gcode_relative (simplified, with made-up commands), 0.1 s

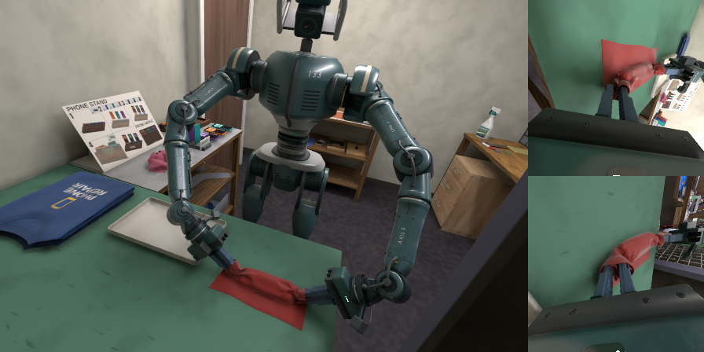R 526 -6 830, 0 77 -64, -15 63 76, 12. L 525 223 831, 0 -77 -64, -16 -63 76, 12. Base. Camera 979 195 1417, -83 -25 -49, -35 93 11

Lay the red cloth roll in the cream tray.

T1 G91 G1 X-0.2 Y-3.1 Z2.8
T2 G91 G1 X-0.4 Y2.4 Z3.1
